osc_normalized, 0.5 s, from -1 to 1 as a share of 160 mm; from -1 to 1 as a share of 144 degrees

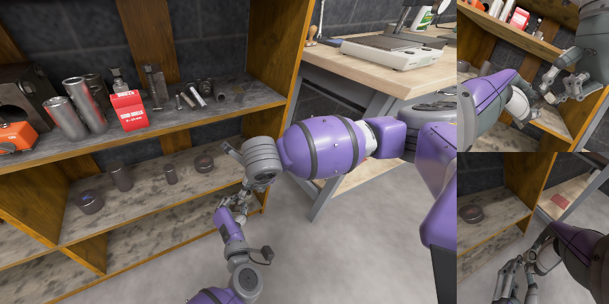R 449 -287 627, 15 30 -94, 21 -94 -27, 19, tips 14 23 124, 15 70 126, 7 45 63, -10 43 56. L 460 -266 584, 48 -81 -33, -86 -37 -35, 13, tips 15 -26 124, 24 -55 126, 8 -54 125, -11 -44 55. Head -36 42. Camera 215 -49 1083, 60 -44 -67, -59 -81 0

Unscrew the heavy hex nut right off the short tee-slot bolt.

[0.000, 0.000, 0.000, 0.000, 0.000, 0.000, 0.32, 0.006, -0.047, 0.000, 0.006, 0.060, -0.006, 0.000, -0.007, 0.056, 0.000, -0.012, 0.050, 0.000, 0.000, 0.000, 0.000, 0.000, 0.000, 0.99, 0.000, 0.000, 0.000, 0.000, 0.000, 0.000, 0.000, 0.000, 0.000, 0.000, 0.000, 0.000, 0.000, 0.000]
